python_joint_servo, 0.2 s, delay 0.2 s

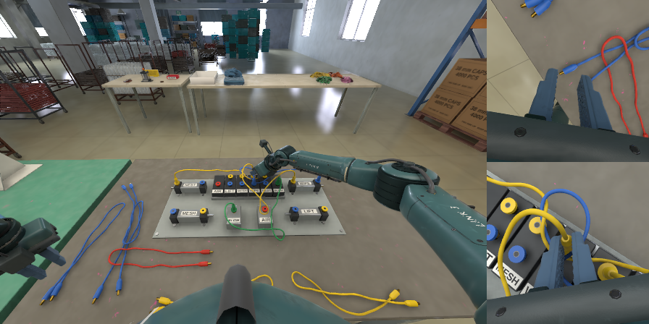R joints 74 23 -95 62 -94 33 -6, 655 -68 89, 46 45 -77, 70 -71 0, 11. L joints 22 111 -50 125 93 -59 -108, 268 450 152, 0 0 -100, 77 -64 0, 24. Torso joints 426. Base. Head -2 39. Camera 114 -2 586, 78 -2 -63, -3 -100 0
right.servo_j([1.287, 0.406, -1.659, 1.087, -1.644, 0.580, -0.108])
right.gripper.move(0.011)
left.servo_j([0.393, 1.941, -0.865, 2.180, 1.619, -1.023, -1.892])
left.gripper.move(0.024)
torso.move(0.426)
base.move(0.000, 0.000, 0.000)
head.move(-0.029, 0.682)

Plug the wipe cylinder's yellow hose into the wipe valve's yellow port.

right.servo_j([1.245, 0.362, -1.651, 0.999, -1.617, 0.565, -0.167])
right.gripper.move(0.000)
left.servo_j([0.387, 1.923, -0.853, 2.167, 1.615, -1.039, -1.891])
base.move(0.000, 0.000, -0.001)
head.move(-0.028, 0.682)
